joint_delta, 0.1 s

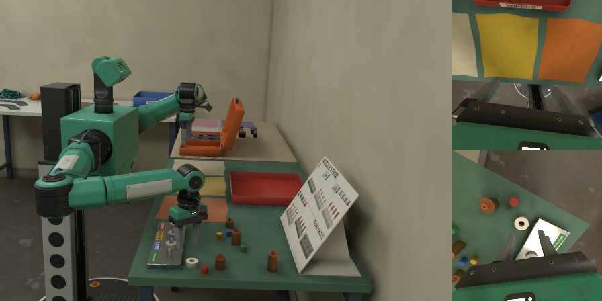R joints 87 81 -85 114 -89 92 -100, 474 -454 74, -1 1 -100, -73 -68 0, 48. L joints 112 50 -78 134 -60 100 -92, 351 181 239, 0 0 -100, 0 -100 0, 110. Torso joints 511. Base. Camera 684 -1715 713, -8 96 -26, 99 10 5

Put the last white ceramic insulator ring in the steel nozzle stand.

R495494503492494497413504 B500500500
